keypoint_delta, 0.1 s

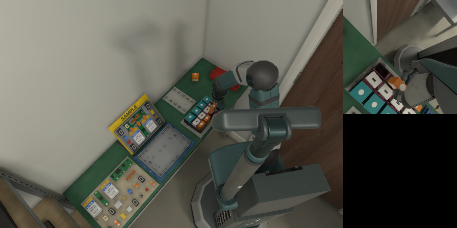R 168 1192 719, -47 80 37, 63 60 -49, 15, tips 17 48 120, 23 76 101, 5 78 107. Base. Camera 2134, -4 87 49, 100 5 0

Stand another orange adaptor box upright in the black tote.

R502518499508508492490491506t501507497i500499500m500498500 B500500500
